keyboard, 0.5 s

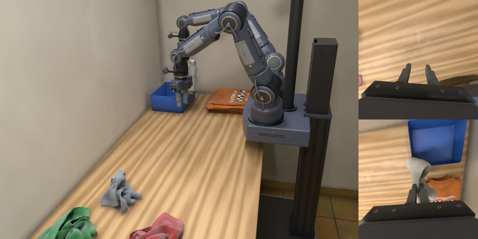R 9 476 1877, 0 100 0, 34 0 94, 8. L -14 557 1411, 0 100 0, 63 0 78, 38. Base. Camera 809, -2 41 91, 100 5 0

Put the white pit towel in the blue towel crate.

R> a5 w17 e4 x3
